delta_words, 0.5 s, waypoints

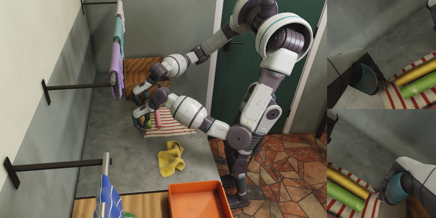R -150 1052 1439, -1 100 0, -100 -1 -10, 0, tips 16 49 153, 26 63 155, 6 65 155. L -129 1056 1231, 1 100 0, 99 -1 10, 0, tips 23 -49 154, 27 -66 156, 7 -59 154. Base. Camera 1913, 0 60 80, 100 1 0

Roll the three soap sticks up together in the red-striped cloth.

R right 25 down 1 away 3 tipaway 0t508525491i503482493m501490495 L right 24 away 2 tipaway 0t502473489i502520493m500506497 B500500500
